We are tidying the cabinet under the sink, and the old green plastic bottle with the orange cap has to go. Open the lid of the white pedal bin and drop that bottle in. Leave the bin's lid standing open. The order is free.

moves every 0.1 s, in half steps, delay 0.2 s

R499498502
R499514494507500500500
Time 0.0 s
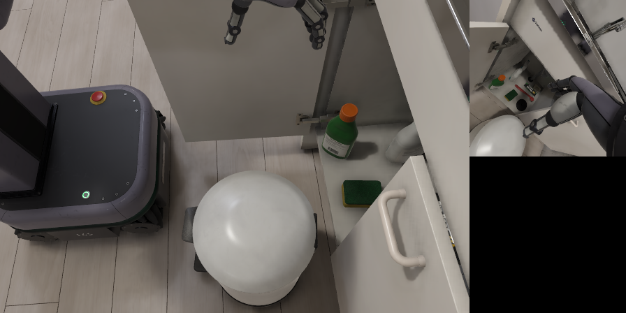C563 R502584335500600500600500506081t513490603i518589604m503590605r489590602e423522286

R498536485516502501500
R497566470528502501500
R495588462537504501500
R491602457544504501500e481588432
R488608455546506502500e476602432
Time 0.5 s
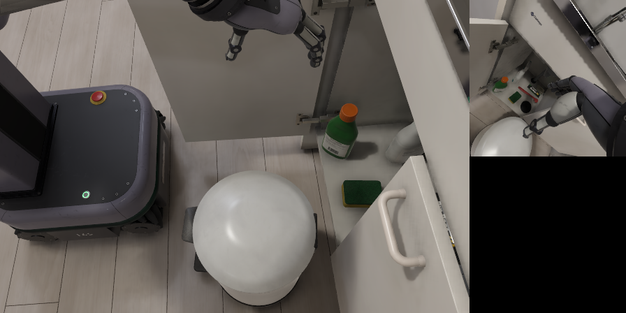C563 R502591333500599511600500505081t513490603i518589604m503590605r489590602e422526283

R484608457547508500500e470604437
R480608460547510500500
R475608464547512500500
R470608468545514499500
R466602472542518497500
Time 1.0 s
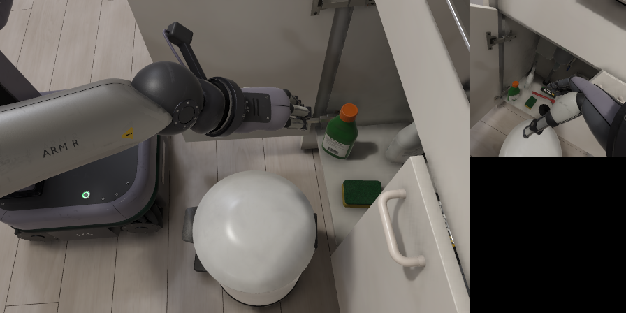C563 R499616324500589546600500499081t513490603i518589604m503590605r489590602e416549268

R460592480538520495500
R452582490535520496500e489530495
R439580496534526495500e508504502
R428580496529532494500e508506502
R414580492522542495500
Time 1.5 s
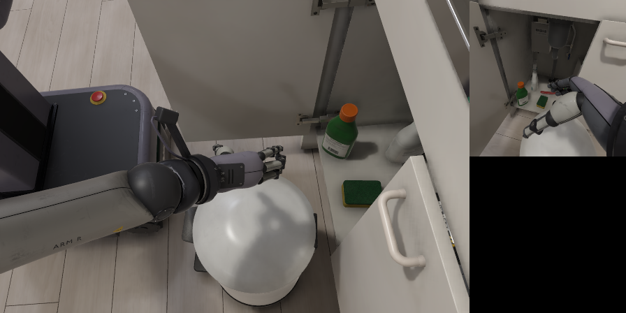C563 R490635321510571569599500486081t513490603i518589604m503590605r489590602e413559265

R402576487518544494500
R392570488513546494500
R387564489510546495500
R384558490507548497500
R382552489504548498500
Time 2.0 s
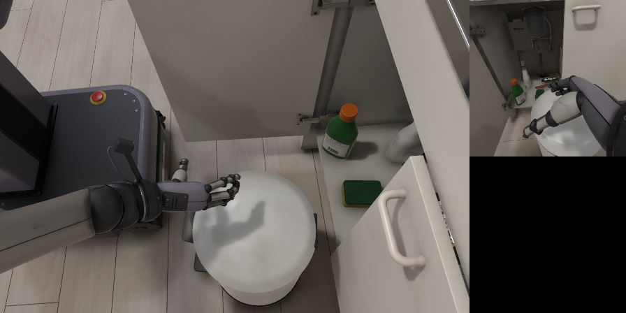C563 R473650319532561572591500459081t513490603i518589604m503590605r489590602e410564264

R384548487500548500500
R386544487500546500500
R399538489499540502500
R418528492499532502500
R449516495
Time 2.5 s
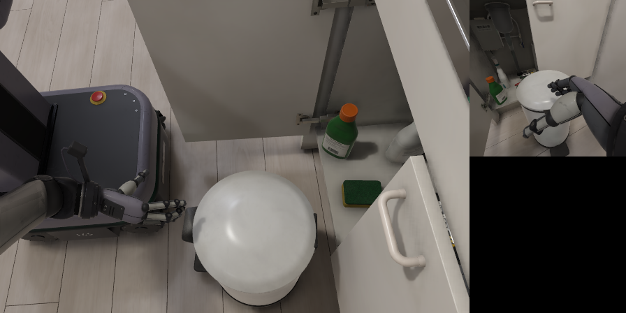C563 R447661315557560556570500429081t513490603i518589604m503590605r489590602e416577267

hold
R493502500
hold
hold
R502504501500502500500
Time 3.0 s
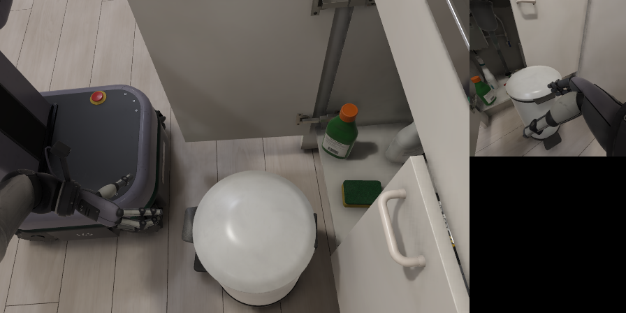C563 R441664314561560551564500423081t513490603i518589604m503590605r489590602e417582269

R503530499504502493500
R504560500508504486500
R506586501513504482500
R507600504517504480500
R507604504516504482500
R510600504513504482500
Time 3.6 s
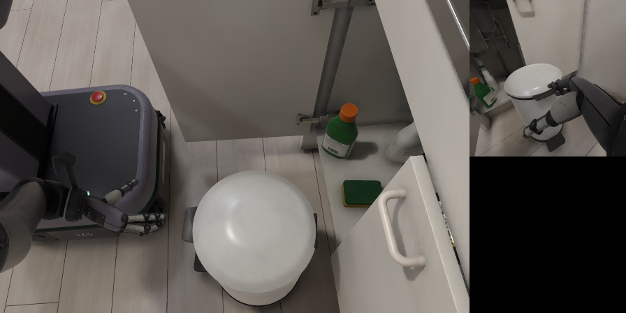C563 R442672314566554552563499422081t513490603i518589604m503590605r489590602e422591274

R515584502509504489500
R523564500504502493500
R532538498
R534514498
R532492498
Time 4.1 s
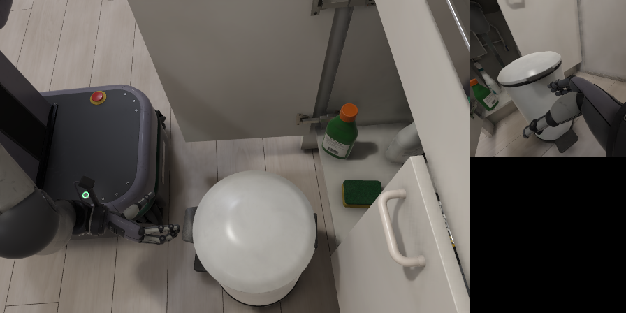C563 R445692315573540556561500421081t513490603i518589604m503590605r489590602e421611289

R525476497
R515462498
R509452501500502500500e505464468
R505440503501504498500
R505426503502504497500
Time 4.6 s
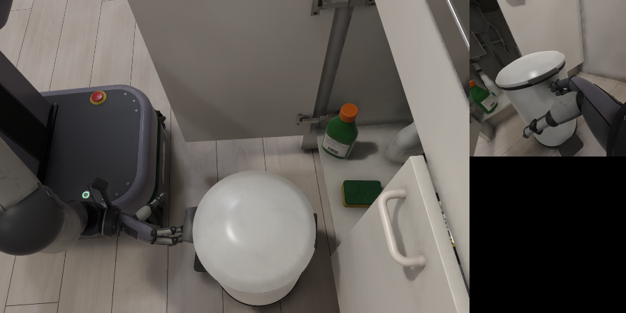C563 R451689314573541555561499421081t513490603i518589604m503590605r489590602e424606286

R512408503503506495500
R520396503504506493500
R527388502504508493500
R536388503504508493500
R544390501504508493500i501501500e468424452
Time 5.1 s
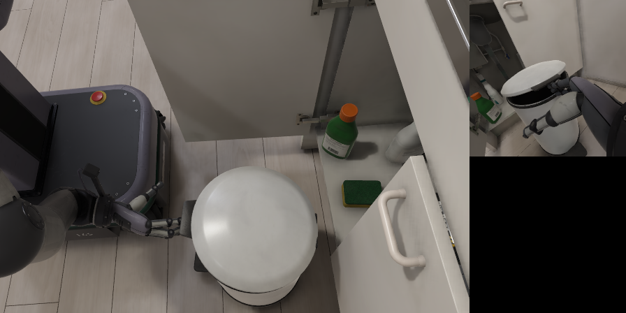C563 R453671314576538553557500418081t513490603i517589604m503590605r489590602e424593276

R554392500504508493500i502501500
R561396500504508493500
R568402500502508492500
R575408499502508492500
R584414497502508492500
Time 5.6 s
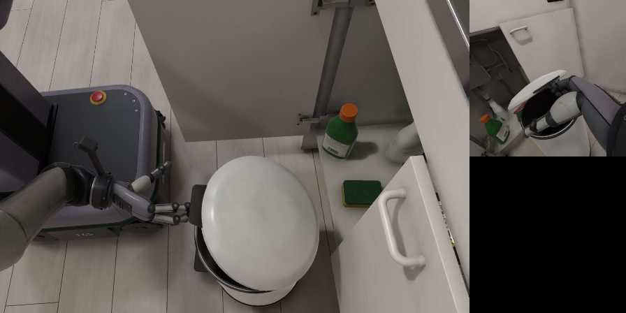C563 R463651314580534549552500415081t513490603i517589604m503590605r489590602e418580268

R589420496504508493500
R594428496502508492500
R598436497502508492500
R604444496502508492500
R608452496502508492500
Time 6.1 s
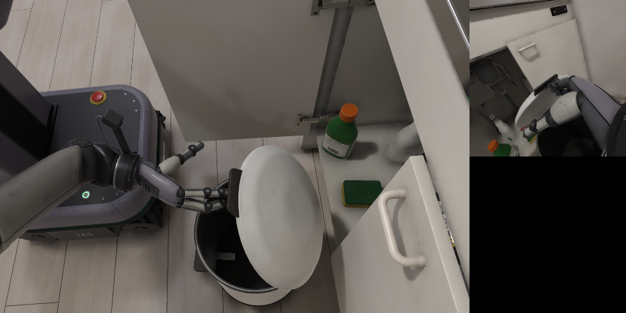C563 R482632313585528545547500411081t513490603i518589604m503590605r489590602e414571265

R608460496503508495500
R601468496503508495500e547490522
R591478497502506497500
R578484496500506496500
R565490498500504496500i499500500
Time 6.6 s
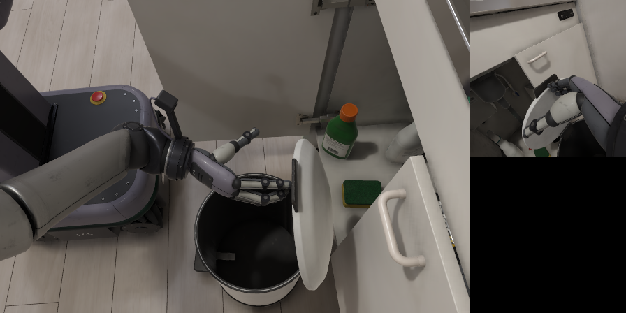C563 R505623312588523540541500409081t513490603i519589604m503590605r489590602e424569270

R552494499500504496500
R540498499
R524498499
R513498498500502500500
hold
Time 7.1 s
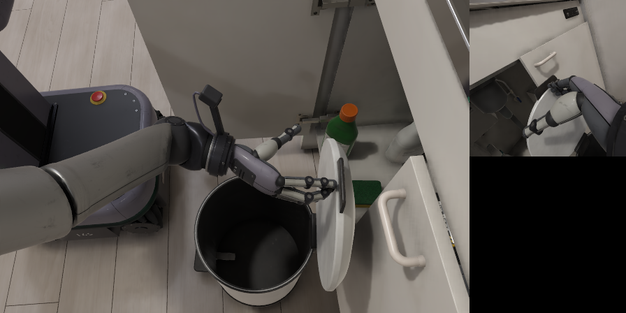C563 R517621311590521538539499408081t513490603i518590604m503590605r489590602e431568274

hold
R499498502
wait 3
R499498502
hold
hold
R490476505
R480452514500498500500
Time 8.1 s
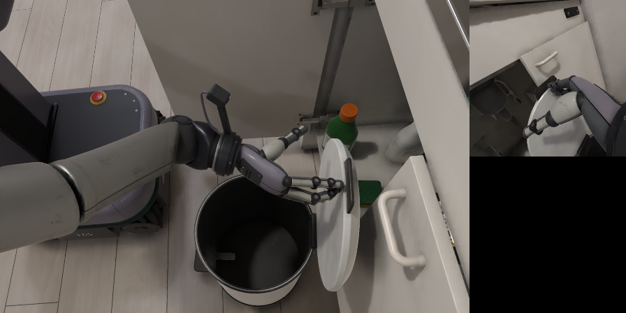C563 R518621311590521537538500408081t513490603i518590604m503590605r489590602e431568275

R475432536499494502500
R477428561498490503500
R488448589497486505500
R501474609496482507500
R513504621496480510500e565498551
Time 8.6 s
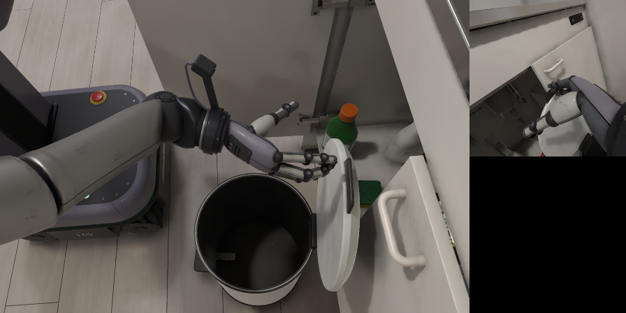C563 R514610320588523541543499409081t513490603i518590604m503590605r489590602e429564273

R519522622495480511500
R520542616493480512500
R521556607491478515500
R528574592487478518500
R536584579486480519500
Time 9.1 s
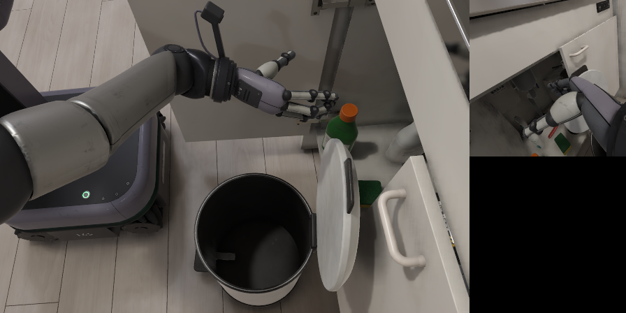C563 R517614343580530551554500416081t513490603i518590604m503590605r489590602e440564283

R548588567486484519500
R555582560487486518500
R554566550489488514500
R545548537491492511500
R529528522
